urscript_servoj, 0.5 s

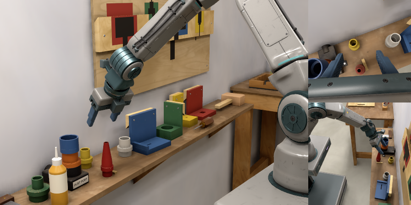R joints 17 32 42 113 -84 34 -85, 630 105 169, 58 -10 -81, -18 -98 0, 70. Torso joints 473. Camera -246 876 512, 64 -73 -25, -76 -65 -1
servoj([0.2916, 0.5614, 0.7249, 1.9718, -1.4682, 0.6003, -1.4801])
rq_move(94)
set_torso([0.473])

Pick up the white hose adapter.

servoj([0.2473, 0.6577, 0.6290, 1.8926, -1.4619, 0.7647, -1.2271])
rq_move(103)
set_torso([0.475])
